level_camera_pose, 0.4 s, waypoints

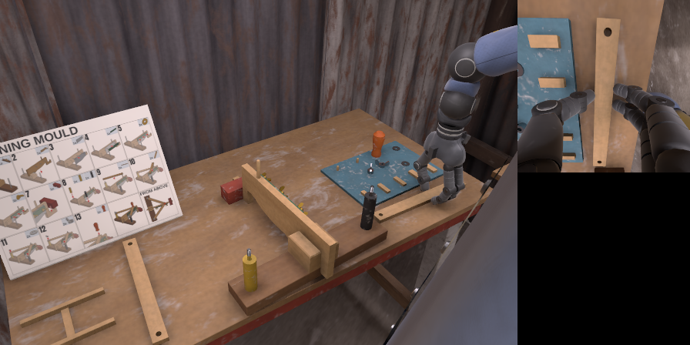R 451 750 929, -1 100 0, 46 1 -89, 30, tips 0 -27 177, 15 25 178, -15 26 178. Base. Camera 1593, -2 59 81, 100 3 0
R613688482499600500546501411030t500500500i500500500m500500500 B500500500

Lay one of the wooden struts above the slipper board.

R613688482499600501546501411011t500527488i500480493m500478493
